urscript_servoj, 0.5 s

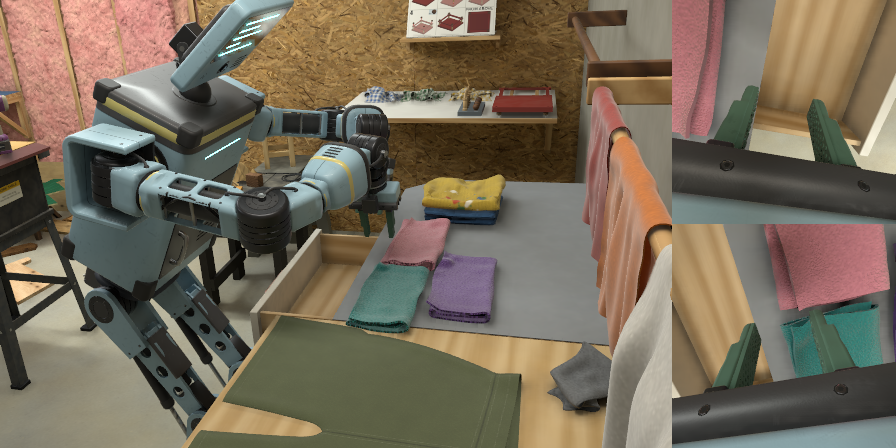R joints 106 10 -76 86 81 -89 -18, 514 44 934, 2 22 -97, 100 1 3, 46. L joints 91 55 -63 119 87 -93 -27, 436 225 915, -3 -20 -98, -100 -4 4, 46. Torso joints 407. Base. Camera 895 -1268 1512, -32 87 -38, 94 32 -7
servoj([1.8466, 0.1789, -1.3230, 1.4932, 1.4089, -1.5453, -0.3120]) # right
rq_move(148) # right
servoj([1.5924, 0.9643, -1.0953, 2.0692, 1.5269, -1.6154, -0.4798]) # left
rq_move(147) # left
set_torso([0.407])
set_base([0.000, 0.000, 0.0000])

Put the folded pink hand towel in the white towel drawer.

servoj([1.8198, 0.0821, -1.3476, 1.3621, 1.3835, -1.5112, -0.3451]) # right
servoj([1.6086, 0.9462, -1.1064, 1.8734, 1.5083, -1.5760, -0.6722]) # left
set_torso([0.408])
